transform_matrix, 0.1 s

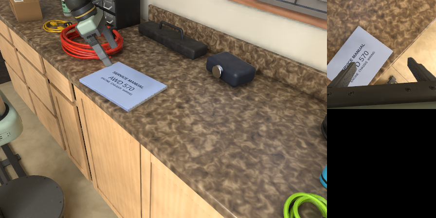R 385 -351 190, 33 -29 -90, -66 -75 0, 110. Camera 0 -986 552, 55 56 -62, 74 -67 4
matrix: 0.674 -0.659 0.333 0.385 -0.593 -0.752 -0.289 -0.351 0.441 -0.002 -0.898 0.190; gripper: 0.110

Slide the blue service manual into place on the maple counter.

matrix: 0.687 -0.659 0.305 0.412 -0.601 -0.752 -0.272 -0.328 0.409 0.004 -0.913 0.165
